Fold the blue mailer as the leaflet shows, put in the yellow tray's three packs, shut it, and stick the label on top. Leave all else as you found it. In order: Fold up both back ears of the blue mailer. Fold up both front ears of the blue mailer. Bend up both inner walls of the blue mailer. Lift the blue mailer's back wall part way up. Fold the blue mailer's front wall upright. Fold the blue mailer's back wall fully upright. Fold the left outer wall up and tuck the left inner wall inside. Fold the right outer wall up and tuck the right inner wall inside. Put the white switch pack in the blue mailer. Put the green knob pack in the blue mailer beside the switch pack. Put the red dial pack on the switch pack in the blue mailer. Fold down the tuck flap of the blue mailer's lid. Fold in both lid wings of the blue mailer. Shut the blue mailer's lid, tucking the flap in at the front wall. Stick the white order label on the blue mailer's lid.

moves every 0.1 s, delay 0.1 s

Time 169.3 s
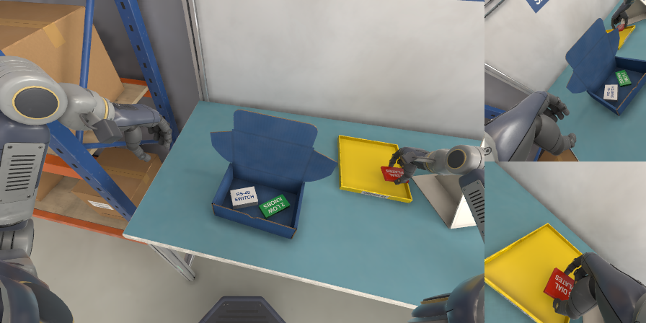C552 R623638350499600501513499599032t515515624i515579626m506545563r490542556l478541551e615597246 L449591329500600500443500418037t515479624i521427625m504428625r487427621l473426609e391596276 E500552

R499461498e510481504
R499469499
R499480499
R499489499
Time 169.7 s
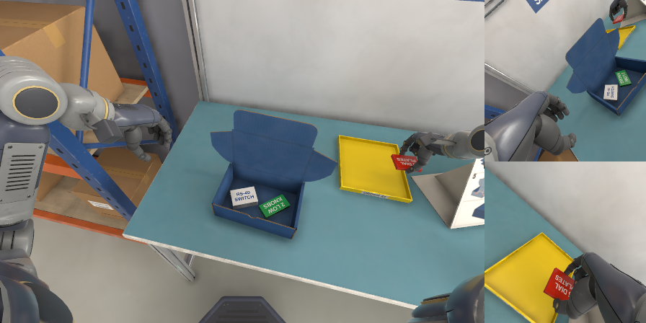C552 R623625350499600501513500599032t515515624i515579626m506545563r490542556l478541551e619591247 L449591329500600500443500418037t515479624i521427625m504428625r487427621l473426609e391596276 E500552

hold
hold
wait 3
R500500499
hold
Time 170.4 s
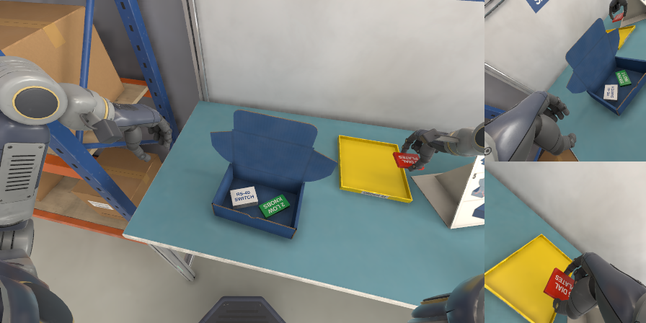C552 R623624349499600500513500599032t515515624i515579626m506545563r490542556l478541551e619591247 L449591329500600500443500418037t515479624i521427625m504428625r487427621l473426609e391596276 E500552

hold
hold
B497502497
B489507489
B478515478
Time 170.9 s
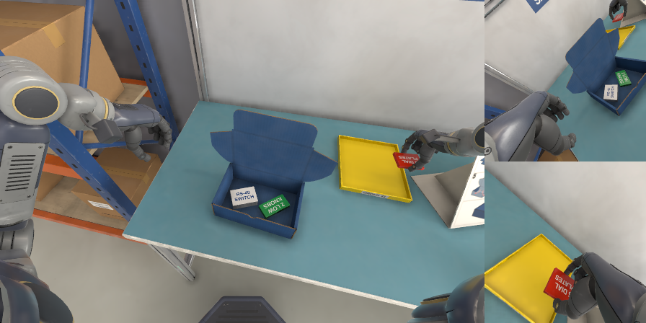C552 R622625349499600500513500599032t515515624i515579626m506545563r490542556l478541551e618591244 L449591329500600500443500418037t515479624i521427625m504428625r487427621l473426609e390596275 E500552

B467523468
B459529459
B454532454
B452534451
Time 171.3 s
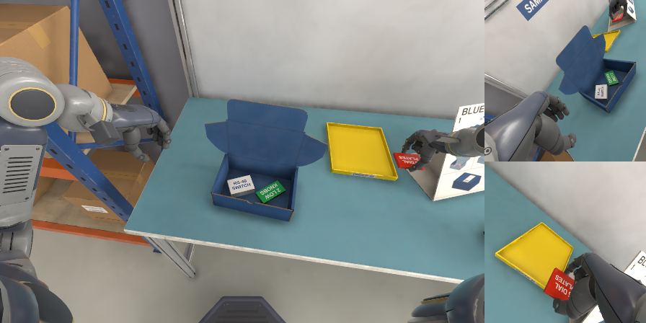C552 R622624349499600501513500599032t515515624i515579626m506545563r490542556l478541551e617591241 L449591328500600500443500418037t515479624i521427625m504428625r487427621l473426609e390596274 E500552

B452534452
B456531455
B462526461
Rt502511499i501487498r500501499l500501500 B471521470
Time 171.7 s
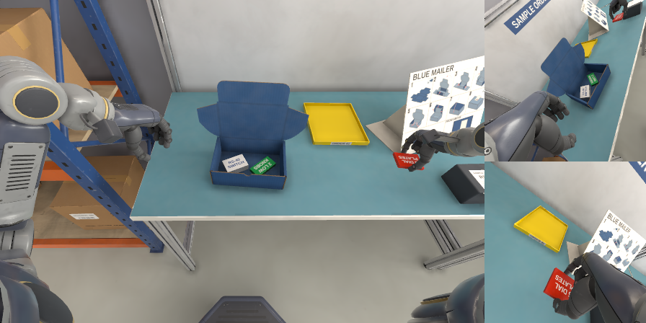C552 R623624350499600501513499599032t515515624i515579626m506545563r490542556l478541551e618591245 L449591330500600500443500418037t515479624i521427625m504428625r487427621l473426609e391596277 E500552

B481513481
B492505492
hold
R502503503499500500500
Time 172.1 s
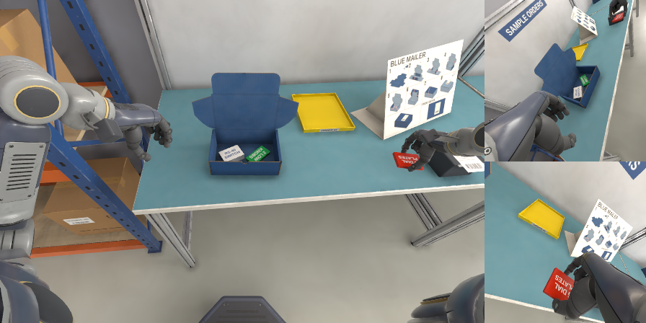C552 R623624350500600501513499599033t516514624i515579625m506545563r490543556l478542551e620591249 L449591330500600500443500418037t515479624i521427625m504428625r487427621l473426609e392596278 E500552

hold
hold
Rt500512499i501489499
hold
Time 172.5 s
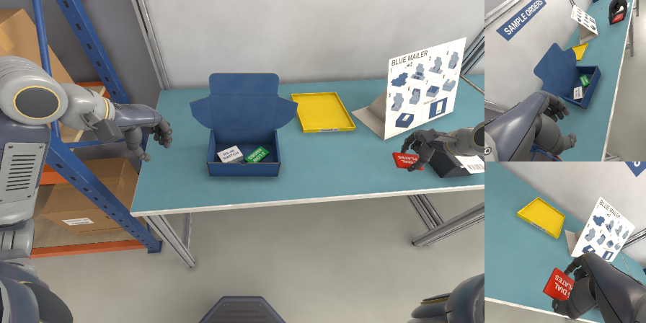C552 R622624349500600500513500599033t516514624i515579625m506545563r490543556l478542551e619591247 L449591329500600500443500418037t515479624i521427625m504428625r487427621l473426609e391596276 E500552

hold
hold
R500500500
R499499499
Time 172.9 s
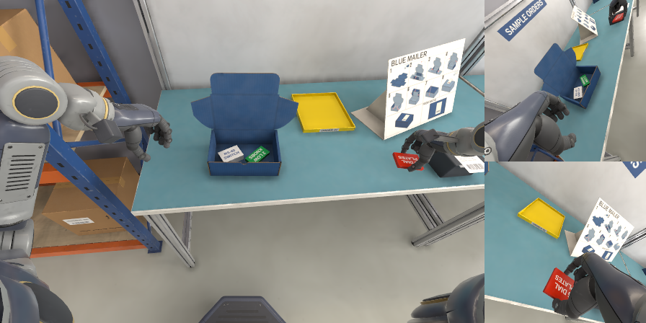C552 R622624350500600500513500599033t516514625i515579625m506545563r490543556l478542551e619591247 L449591329500600500443500418037t515479624i521427625m504428625r487427621l473426609e391596276 E500552

R493498499
R484498501
R471499504500499500500
R460500506
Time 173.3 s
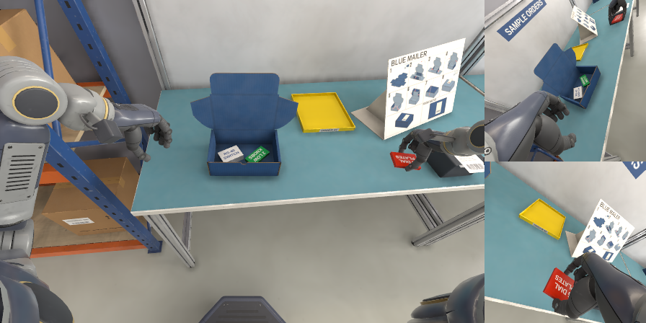C552 R618624350500600500513500599033t516514625i515579625m506545563r490543556l478542551e618592249 L449591329500600500443500418037t515479624i521427625m504428625r487427621l473426609e391596276 E500552

R453500508500499500500e497502514
R450499508500498500500e497500518
R450498508t499512498e496500522
R449499508500499500500e494501525
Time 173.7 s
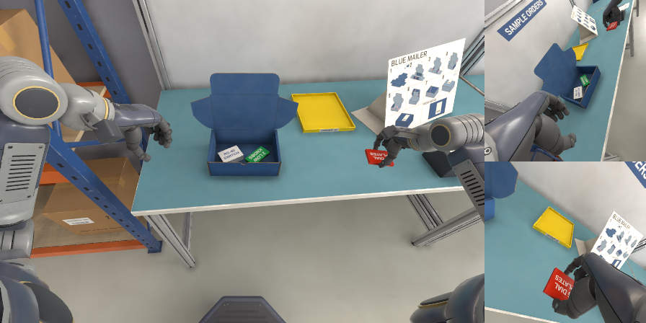C552 R597624354500600500510500599033t516514624i515579625m506545563r490543556l478542551e617593256 L449591329500600500443500418037t515479624i521427625m504428625r487427621l473426609e391596276 E500552

R449499508500498500500e492501527
R450499508e490501529
R450499508500499500500e488500531
R449500508500498500500e486499533
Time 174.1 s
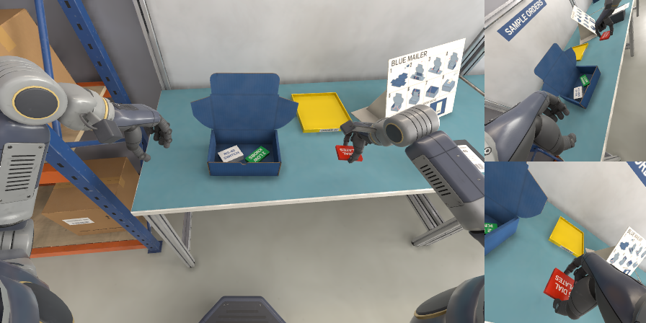C552 R575624358500600500509500600032t514515624i515579626m506545563r490543556l478542551e612593269 L449591329500600500443500418037t515479624i521427625m504428625r487427621l473426609e391596276 E500552

R449500508e483499534
R450499508500499500500e480498534
R450499508500499500500e477497534
R450499508501498500500t502512499e475496534
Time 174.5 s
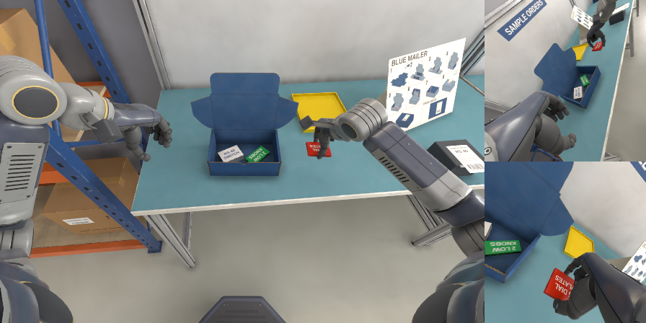C552 R552624362500600500506500600032t514515624i515579626m506545563r490543556l478542551e604592284 L449591329500600500443500418037t515479624i521427625m504428625r487427621l473426609e391596276 E500552

R450499508e472496533
R450499508500499500500e469495532
R451499508500498500500e467494530
R451499508e465494527
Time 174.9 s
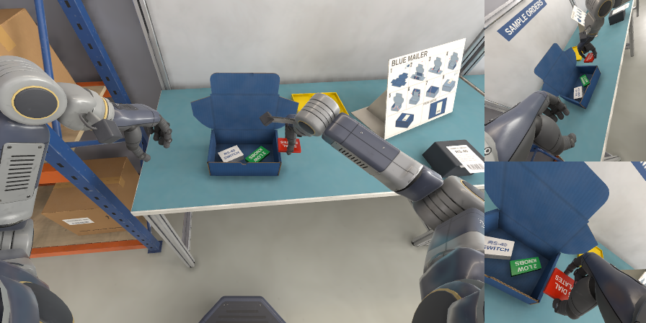C552 R529624366500600500504500600032t515515624i515579626m506545563r490543556l478542551e591590298 L449591329500600500443500418037t515479624i521427625m504428625r487427621l473426609e391596276 E500552

R450499508e462494525
R450499508500499500500e460492523
R451499508500498500500e459490521
R452500508501498501500e459492517
